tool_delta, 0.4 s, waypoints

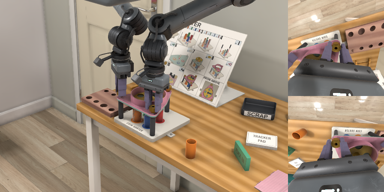R 43 654 1243, 0 100 0, -85 0 53, 28. L -76 655 1364, 0 100 0, -31 0 95, 28. Base. Camera 770, 1 44 90, 100 -2 0

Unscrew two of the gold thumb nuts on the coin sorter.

R500500500500500484510 L500500499500500484515 B500500500
